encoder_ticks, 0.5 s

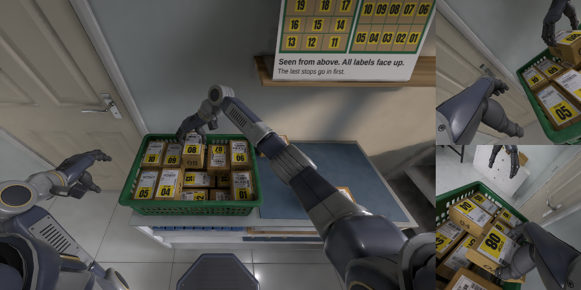R joints -5 66 -46 47 72 -79 -53, 554 104 240, -2 0 -100, -1 100 0, 74, tips 16 2 125, 21 92 126, 4 92 125, -13 91 121, -27 87 110. L joints 84 15 -33 125 44 -94 -27, 382 383 277, 25 -1 -97, -97 -1 -25, 90, tips 15 6 125, 21 -99 125, 4 -99 125, -13 -99 121, -28 -100 105. Torso joints 652. Base. Head 0 50. Camera 111 2 748, 64 0 -77, 0 -100 0
1989,2797,1526,2585,2866,1151,1447,74,16,2,125,21,92,126,4,92,125,-13,91,121,-27,87,110,3003,2217,1670,3470,2552,982,1738,90,15,6,125,21,-99,125,4,-99,125,-13,-99,121,-28,-100,105,652,0,0,2048,2048,2616

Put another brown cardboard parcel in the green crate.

1981,2790,1529,2554,2864,1170,1417,59,15,30,123,20,76,125,4,84,125,-13,87,122,-27,88,109,3003,2217,1671,3470,2552,982,1737,90,15,6,125,21,-100,126,4,-99,125,-12,-100,121,-28,-100,105,652,0,0,2048,2048,2616
